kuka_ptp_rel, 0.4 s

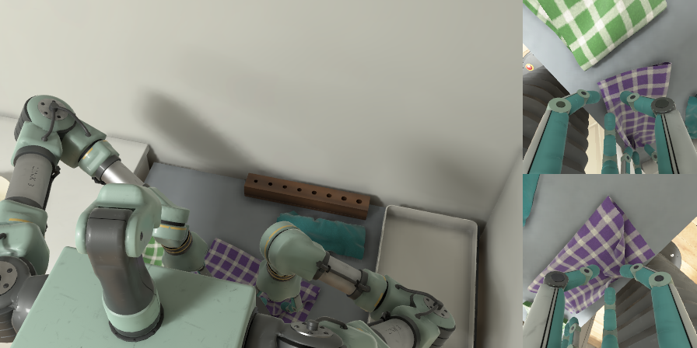R joints 42 34 -63 137 104 -138 -47, 338 -118 46, 12 9 -99, -99 -5 -13, 36, tips 0 -26 147, 22 13 147, -22 13 146. L joints 90 23 -120 132 -145 76 99, 350 55 46, 14 -14 -98, 99 5 14, 35, tips 0 26 146, 22 -13 147, -22 -13 146. Torso joints 385. Camera -302 -239 1205, 63 15 -76, 24 -97 0

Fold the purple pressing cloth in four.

R: PTP_REL {A1 4.78, A2 1.42, A3 0.42, A4 -1.58, A5 6.56, A6 2.40, A7 2.15}
R: GRIP(35.5)
L: PTP_REL {A1 1.99, A2 5.26, A3 3.83, A4 -2.11, A5 11.72, A6 -4.12, A7 -5.76}
L: GRIP(38.1)
L: SET_thumb({thumb_x 0.0, thumb_y 1.1, thumb_z 0.0})
